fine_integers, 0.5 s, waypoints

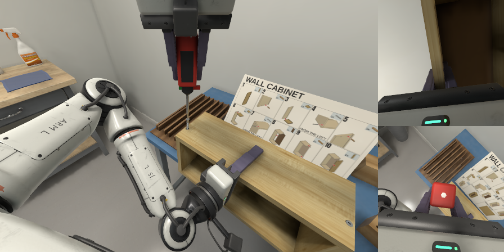R 465 141 361, 40 14 -91, 32 -95 0, 42. L 434 -60 182, 85 -52 0, 0 0 -100, 16. Base. Camera 149 27 502, 70 24 -68, 33 -94 0
46469,14066,36097,-29605,-4916,-6580,4175,43360,-6017,18156,-8977,16008,-15999,1590,0,0,0

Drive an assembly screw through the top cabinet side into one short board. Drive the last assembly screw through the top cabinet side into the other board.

46321,14026,35244,-29603,-4922,-6597,3180,43319,-6027,18256,-8978,16000,-15995,0,-3,-7,-2
